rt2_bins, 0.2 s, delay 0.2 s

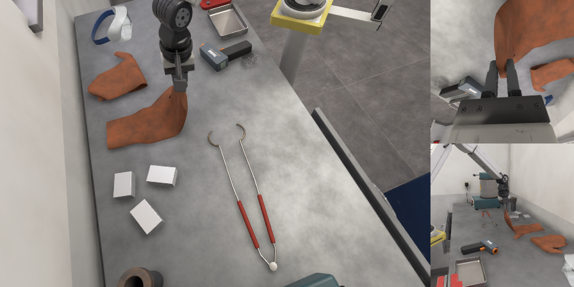R 548 -195 295, 8 -9 -99, 65 -75 12, 12. Camera 866 87 753, -38 -25 -89, -43 90 -7

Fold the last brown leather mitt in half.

0 147 105 128 127 126 128 230
